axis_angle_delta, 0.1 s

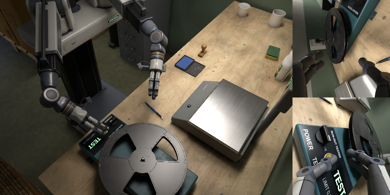R 572 -386 88, 76 32 -57, 65 -26 71, 20, tips 0 -17 144, 12 19 146, -12 21 147. L 659 -162 173, 46 -73 -50, -26 42 -87, 75, tips 0 47 145, 12 -45 146, -12 -45 146. Camera 1014 -649 897, -40 49 -78, 78 63 0

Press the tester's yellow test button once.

right position: 0.1 0.0 -0.1; rotation: -0.92 0.15 0.37 0.1; gripper: 2.7; thumb: 0.0 -0.7 0.3; index: 0.0 0.0 0.0; middle: 0.0 0.0 0.0
left position: 0.0 0.0 0.0; rotation: -0.04 1.00 -0.03 0.1; gripper: 7.5; thumb: 0.0 0.0 0.0; index: 0.0 0.0 0.0; middle: 0.0 0.0 0.0
